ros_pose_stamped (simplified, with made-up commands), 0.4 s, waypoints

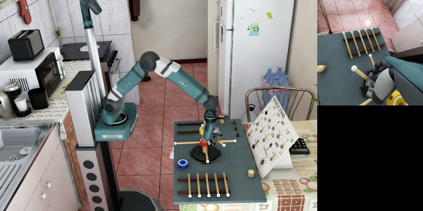R 613 -89 173, 51 31 -80, -68 -42 -60, 0, tips 17 36 106, 20 55 108, 7 45 63. Base. Camera 531 -1474 1192, -13 86 -50, 99 11 -8
pose: {position: {x: 0.6131, y: -0.0894, z: 0.1734}, orientation: {x: -0.827, y: 0.463, z: -0.156, w: 0.277}}
gripper: {position: 0.0000}
thumb: {thumb_x: 0.0169, thumb_y: 0.0357, thumb_z: 0.1061}
index: {index_x: 0.0199, index_y: 0.0546, index_z: 0.1082}
middle: {middle_x: 0.0068, middle_y: 0.0445, middle_z: 0.0632}
base: {forward: 0.0000, left: 0.0000, turn_left: 0.000}

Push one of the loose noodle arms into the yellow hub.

pose: {position: {x: 0.6132, y: -0.0893, z: 0.1743}, orientation: {x: -0.827, y: 0.463, z: -0.156, w: 0.277}}
gripper: {position: 0.0141}
thumb: {thumb_x: 0.0167, thumb_y: 0.0271, thumb_z: 0.1065}
index: {index_x: 0.0171, index_y: 0.0678, index_z: 0.1073}
middle: {middle_x: 0.0068, middle_y: 0.0445, middle_z: 0.0692}
base: {forward: 0.0001, left: 0.0000, turn_left: -0.001}
